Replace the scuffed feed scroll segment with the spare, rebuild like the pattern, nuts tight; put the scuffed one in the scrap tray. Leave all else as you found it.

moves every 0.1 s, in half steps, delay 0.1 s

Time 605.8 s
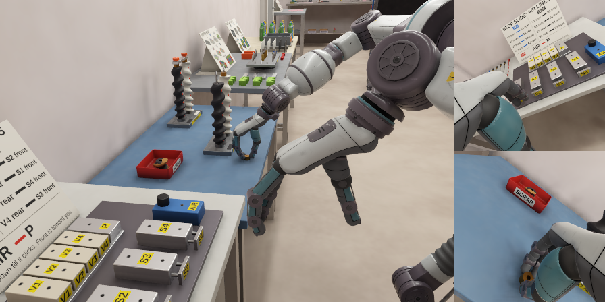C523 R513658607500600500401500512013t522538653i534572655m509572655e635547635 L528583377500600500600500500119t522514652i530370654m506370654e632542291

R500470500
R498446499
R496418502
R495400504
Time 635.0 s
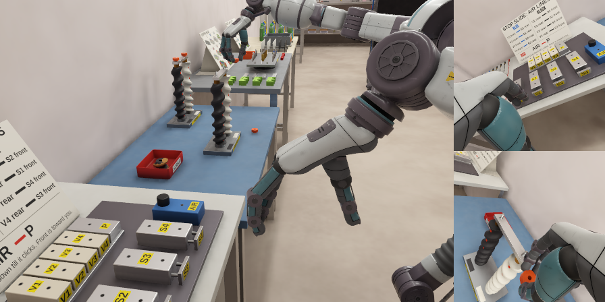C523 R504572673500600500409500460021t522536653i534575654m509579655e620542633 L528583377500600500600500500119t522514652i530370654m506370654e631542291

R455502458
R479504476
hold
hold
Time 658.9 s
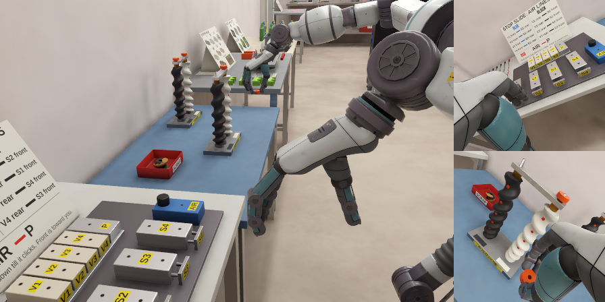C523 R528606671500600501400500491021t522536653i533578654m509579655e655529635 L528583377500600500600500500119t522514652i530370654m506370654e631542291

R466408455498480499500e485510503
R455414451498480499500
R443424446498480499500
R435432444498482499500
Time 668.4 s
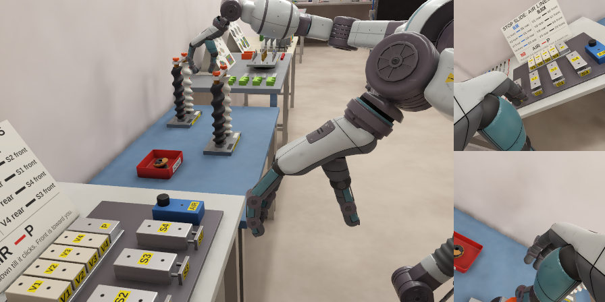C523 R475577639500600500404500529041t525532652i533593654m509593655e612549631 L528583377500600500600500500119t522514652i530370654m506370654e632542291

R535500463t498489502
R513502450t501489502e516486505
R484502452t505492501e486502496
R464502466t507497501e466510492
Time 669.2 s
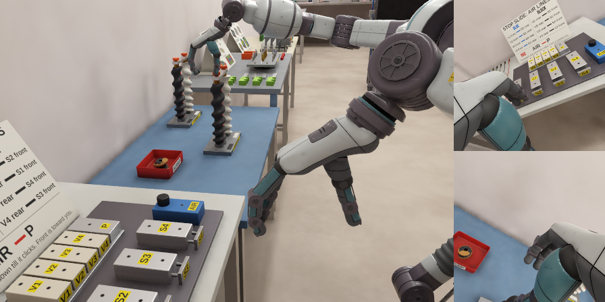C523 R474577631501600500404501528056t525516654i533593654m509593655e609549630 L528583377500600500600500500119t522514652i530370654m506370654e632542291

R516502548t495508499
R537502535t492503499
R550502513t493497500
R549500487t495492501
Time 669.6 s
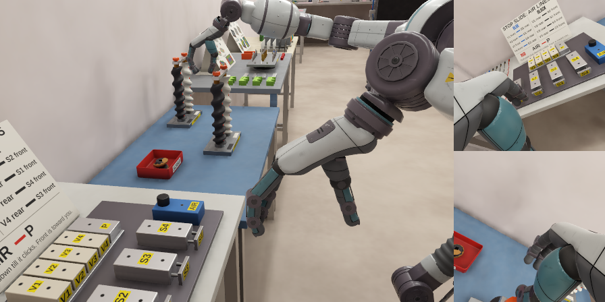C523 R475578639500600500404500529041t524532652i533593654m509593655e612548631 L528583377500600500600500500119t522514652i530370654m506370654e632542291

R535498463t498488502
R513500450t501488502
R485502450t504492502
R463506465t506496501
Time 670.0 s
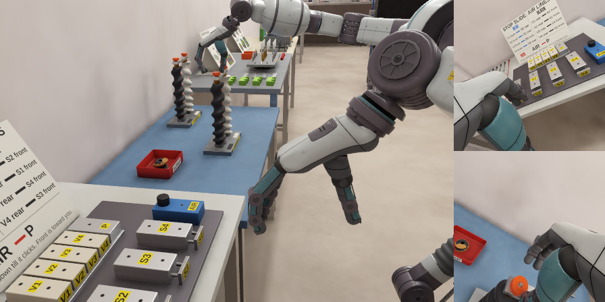C523 R483577635500600501404499528051t515522653i533593654m509593655e620546633 L528583377500600500600500500119t522514652i530370654m506370654e631542291

R451506488t506501500
R456504512t505506500
R469502533t502509500
R490502545t498510499e492498498
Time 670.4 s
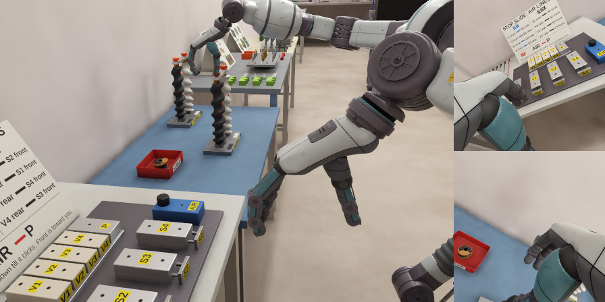C523 R475577631501600500404500528058t525514654i533593654m509593655e611549630 L528583377500600500600500500119t522514652i530370654m506370654e632542291

R516502548t494507499e519488507
R536502537t491502499
R550502513t492497500
R549502487t493491501
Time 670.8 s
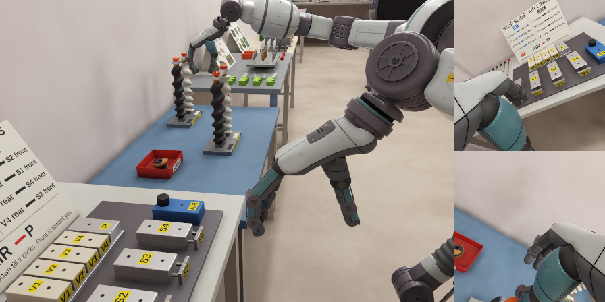C523 R476578639500600500404500529037t524535651i533593654m509593655e615547632 L528583377500600500600500500119t522514652i530370654m506370654e632542291

R538500466t495484502
R515502451t500484502
R486504448t505487502
R472504456t507494501
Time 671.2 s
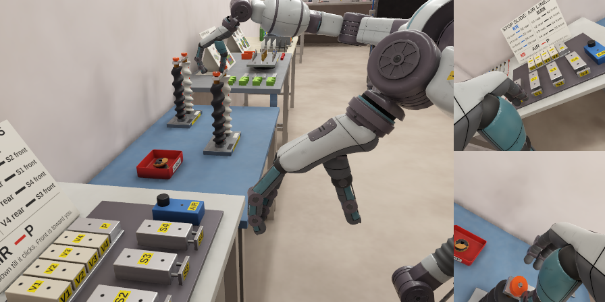C523 R483577633500600501404500528053t515519653i533593654m509593655e618546633 L529583377500600500600500500119t522514652i530370654m506370654e632542291

R483504462t506500501
R508502474498492499500t504504500
R535500492500470500500t501506500
R546500513499450502500
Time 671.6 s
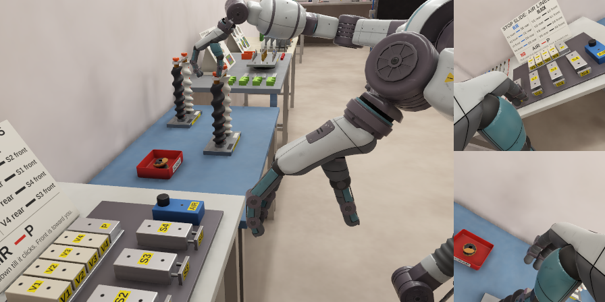C523 R480578626501600500404500526055t521517654i533593654m509593655e617547632 L528583377500600500600500500119t522514652i530370654m506370654e632542291

R533504531497442501500t500504500
R514506536497450501500
R500506521498472499500
hold
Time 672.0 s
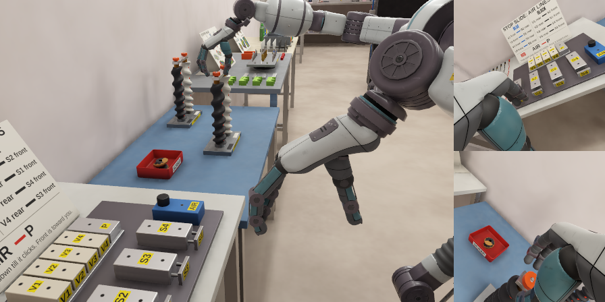C523 R486579632499600501401499487050t522522654i533593654m509593655e623545634 L528583377500600500600500500119t522514652i530370654m506370654e632542291

hold
R503498499
hold
hold
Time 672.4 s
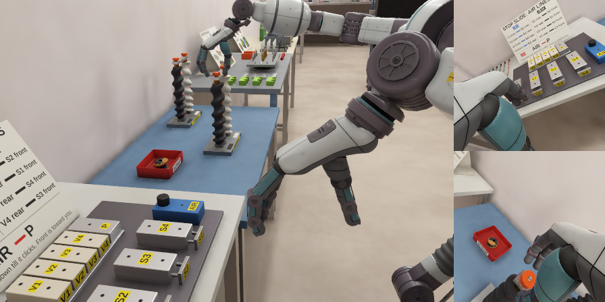C523 R486579632500600501401500486050t522522654i533593654m509593655e622545633 L528583377500600500600500500119t522514652i530370654m506370654e632542291

R499502502
R500502500
hold
hold
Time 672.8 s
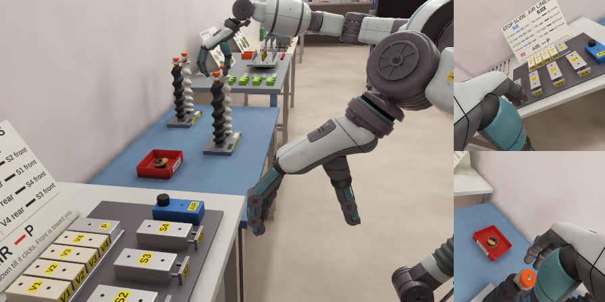C523 R486579632500600500401500486050t522522654i533593654m509593655e622545634 L528583377500600500600500500119t522514652i530370654m506370654e632542291

hold
R502500501t500501500m500499500
Rt500505500i500496501m500495500
hold
Rt500506500i500495500m500495500
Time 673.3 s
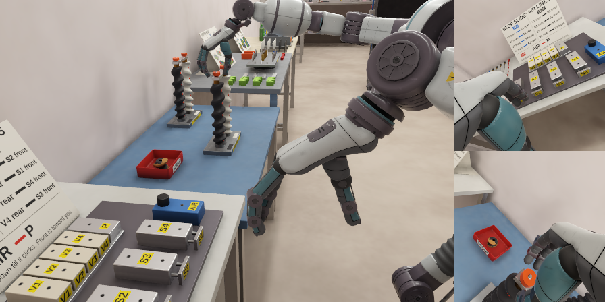C523 R487579632500600500401500486045t522525654i534591655m509591655e623545634 L528583377500600500600500500119t522514652i530370654m506370654e632542291

Rt499505500i500494500m500495500
Rt499505500i500493500m500495500
Rt500505500i500494500m500495500
Rt500506500i500493500m500495500
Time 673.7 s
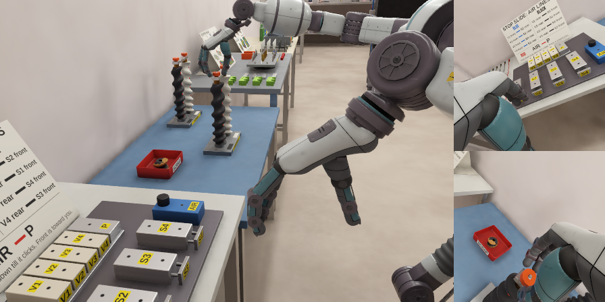C523 R487579632500600500401500486032t521531654i533584655m509584655e623545634 L528583377500600500600500500119t522514652i530370654m506370654e632542291

Rt500506500i500493500m500495500
Rt500502500i500493500m500495500
Rt500500499i500498499m500498499
Rt501519495i499491497m500492497
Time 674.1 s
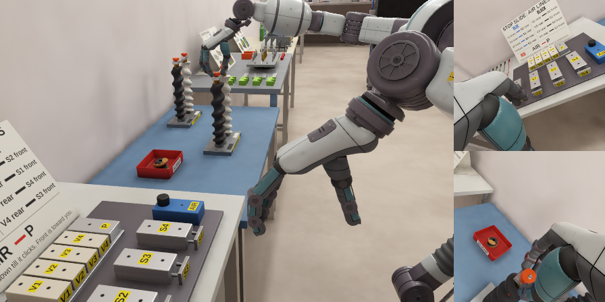C523 R487579632500600500401500486024t521534654i534578656m509580655e623545634 L528583377500600500600500500119t522514652i530370654m506370654e632542291

R500502500t504536487i497484494m499485493
Rt506548479i496477491m499480490
hold
Ri497477491m499479490
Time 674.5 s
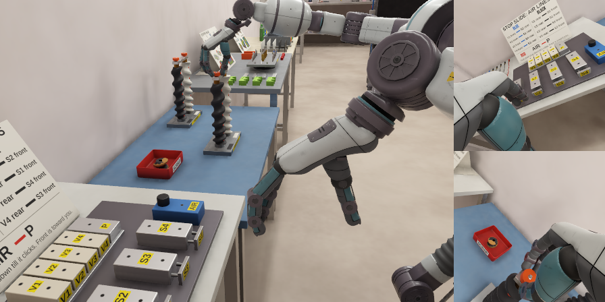C523 R487579632500600500401500486020t522537653i533576655m509578654e623545634 L528583377500600500600500500119t522514652i530370654m506370654e632542291

Rm498479490
hold
hold
R497500501500502500500
R497500501500520500500
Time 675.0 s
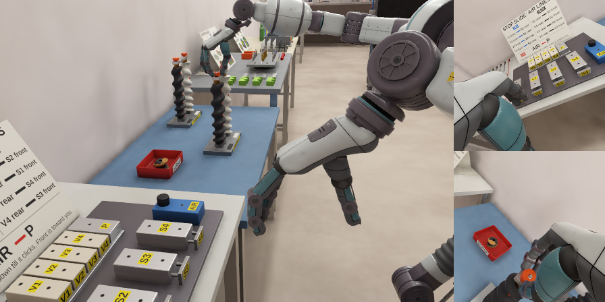C523 R487579632500600500401500487019t522537653i535575654m509578654e623545634 L528583377500600500600500500119t522514652i530370654m506370654e632542291

R498500499500542500500
R498500499500560500500
R497500501500572500500
R496500500503582499500
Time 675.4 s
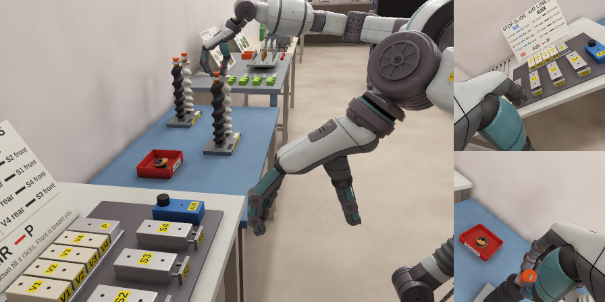C523 R487579632500600500401500513019t518537653i535574654m509579654e624545634 L528583377500600500600500500119t522514652i530370654m506370654e632542291

R496500500503586499500e465508493
R496498500503588499500t514544480i495481492m499478490
R496498500503588499500
R496498500503580499500t517544480
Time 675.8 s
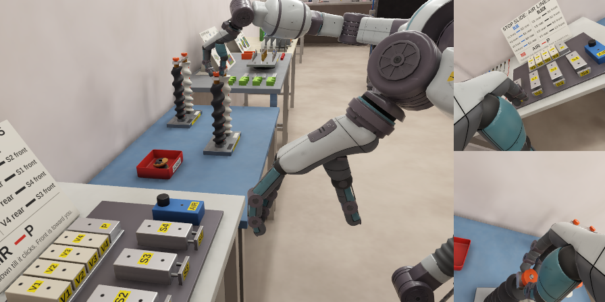C523 R486579632500600499431500572016t513539652i535572654m508579654e615548632 L528583377500600500600500500119t522514652i530370654m506370654e631542291

R496498500503568499500
R498498499501544498500t520544480m499477489
R500498500501520498500
hold
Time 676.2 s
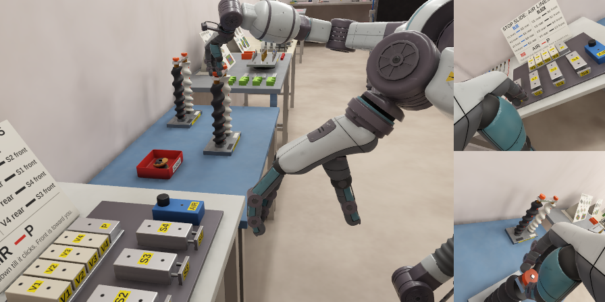C523 R486579631499600500465500594016t512539652i535571654m507580654e606551629 L528583377500600500600500500119t522514652i530370654m506370654e631542291

Rt522544480
hold
hold
R499496502500524500500
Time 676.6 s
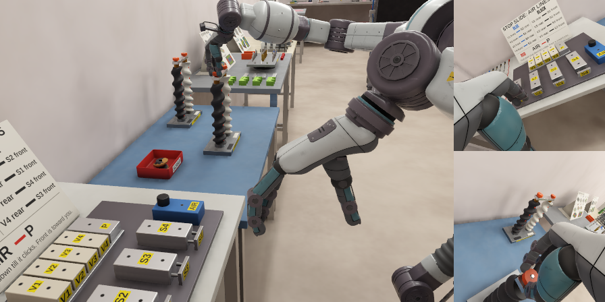C523 R486579631500600500465500594016t513539652i535572654m507580654e606551629 L528583377500600500600500500119t522514652i530370654m506370654e632542291

R497496501500548500500t520544479i495480491
R497498501501560498500e434508474
R498496499501560498500
R500496500501542498500e455496481
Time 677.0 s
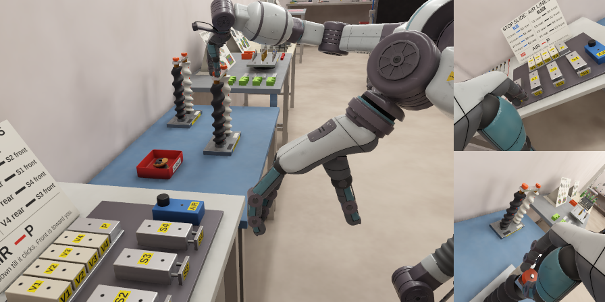C523 R486579632500600500496500600016t517539652i535573654m507579654e596553625 L528583377500600500600500500119t522514652i530370654m506370654e631542291

hold
Rt520544479
hold
hold
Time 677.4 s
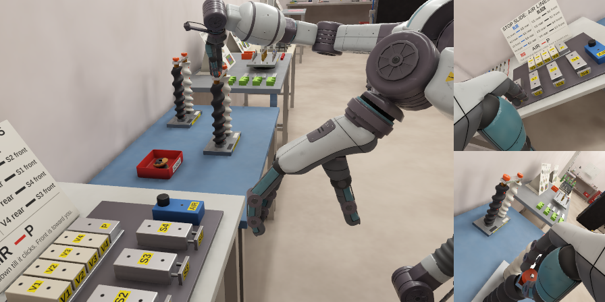C523 R486579632500600500507500600017t517539652i535573654m507580654e594552624 L528583377500600500600500500119t522514652i530370654m506370654e632542291

hold
R501494498
R501492498
Rt519544479i495478490m501476488
hold
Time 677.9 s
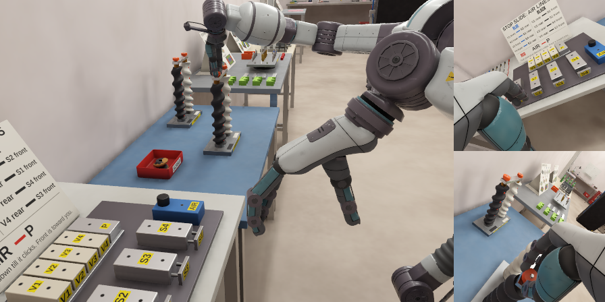C523 R486579632500600500507500600017t518539652i535573654m507580654e594552624 L528583377500600500600500500119t522514652i530370654m506370654e632542291

hold
hold
Rt513530489i494484494m498483493
Rt503507499i498497499m499496499
Rt500499500i500501500m500501500
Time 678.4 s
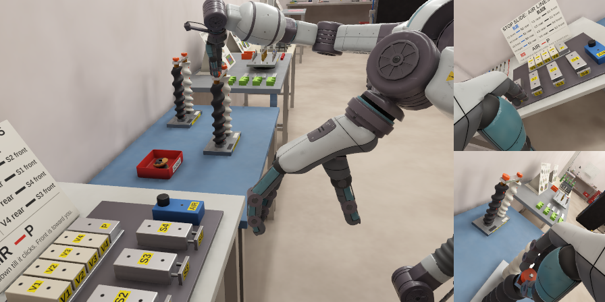C523 R486579632500600500508500600018t520538653i536573654m509580655e594552624 L528583377500600500600500500119t522514652i530370654m506370654e632542291

hold
Rt501500499i500500499m501500499
Rt501500499i500500499
Rt501497500i500503500m500502499
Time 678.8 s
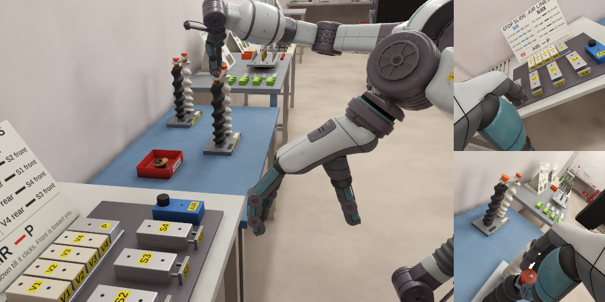C523 R486579632500600500509500600023t519536652i537575654m509584655e593552623 L528583377500600500600500500119t522514652i530370654m506370654e632542291

Rt501493500i500510500m500505499
Rt501490500i498515500m500510499
Rt501490500i497514500m500512499
Rt501492500m500508500
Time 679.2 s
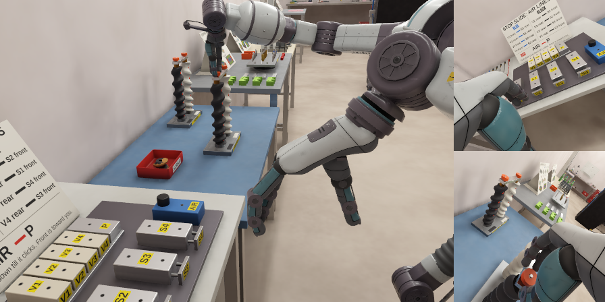C523 R486578631500600500509500600044t521527652i535589654m509593654e593552623 L528583377500600500600500500119t522514652i530370654m506370654e632542291

Rt501496501m500503501
R500500500500496500500m500499501
R500498500500484500500m500497500
R502496501500470500500
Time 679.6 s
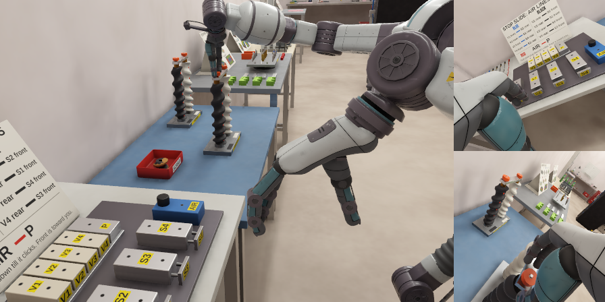C523 R486578631500600500504500600050t521523653i534593654m509595655e594552624 L528583377500600500600500500119t522514652i530370654m506370654e632542291

R502496501500448500500
R503498502499430502500
R504500500497418501500e589474533
R504500500497414501500
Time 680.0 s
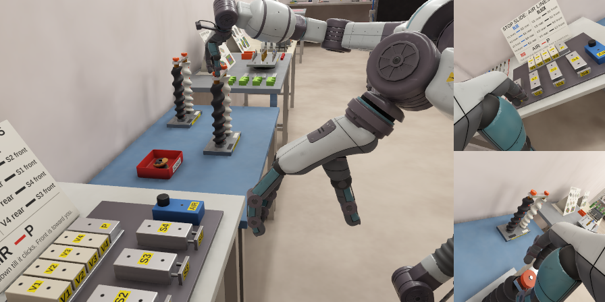C523 R486578632501600501458500591050t522523653i534593654m509594654e607549629 L528583377500600500600500500119t522514652i530370654m506370654e632542291

R503500502496412502500
R503500502496410502500
R503500502496410502500
R503500502496412502500
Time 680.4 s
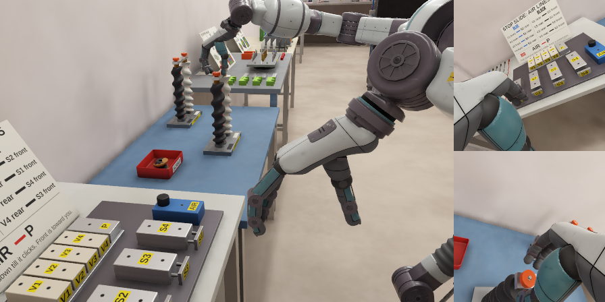C523 R486578632502600501416501554050t522523653i534593654m509594654e619545633 L528583377500600500600500500119t522514652i530370654m506370654e632542291

R502498504496416502500
R501500503496424502500
R500504504496440502500
R499504502496460502500
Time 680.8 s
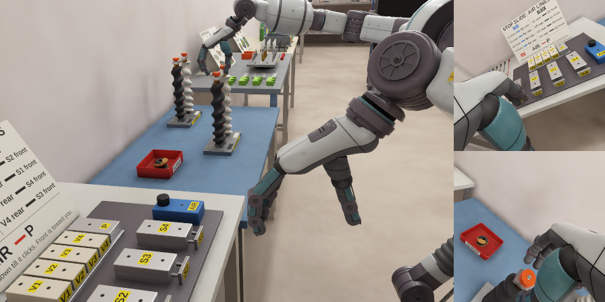C523 R487578632500600501400500495050t522523653i534593654m509594654e624544634 L528583377500600500600500500119t522514652i530370654m506370654e632542291

R500504500497480501500
hold
hold
hold
hold
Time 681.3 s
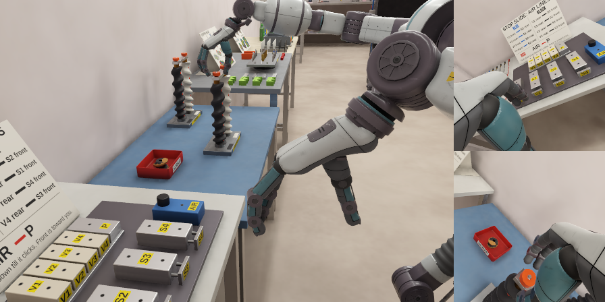C523 R487578632500600500401500486050t522523653i534593654m509594654e623544634 L528583377500600500600500500119t522514652i530370654m506370654e632542291

R499502502
R499504502
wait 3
R498502499t500503500i500499501m500498501
Rt500505500i500496501m500495501
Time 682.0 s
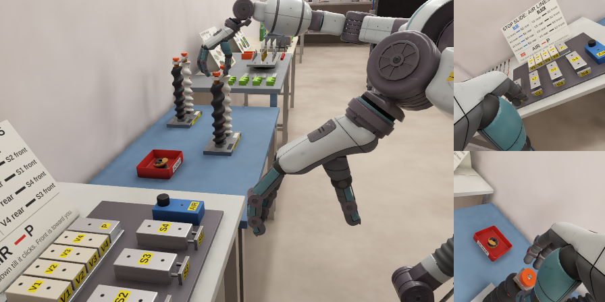C523 R487579632500600500401500486050t522523653i534593654m509594654e623545634 L528583377500600500600500500119t522514652i530370654m506370654e632542291

R498502499t500505500m500495500
Rt500505500i500494500m500494500
Rt500505500i500493500m500494500
Rt500504500i500493500m500494500
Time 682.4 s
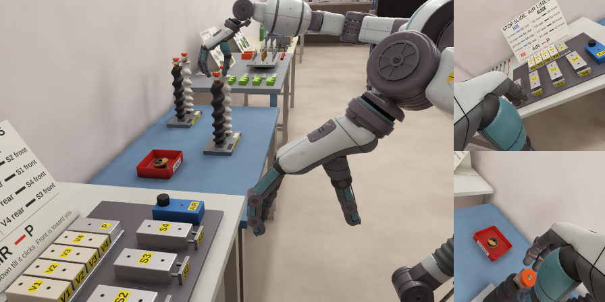C523 R486579632500600500401500486038t522529654i534587655m509587655e623545634 L528583377500600500600500500119t522514652i530370654m506370654e632542291

Rt500505500i500493500m500494500
Rt500505500i500493500m500494500
Rt500505500i500493500m500494500
Rt500500499i500493499m500494499
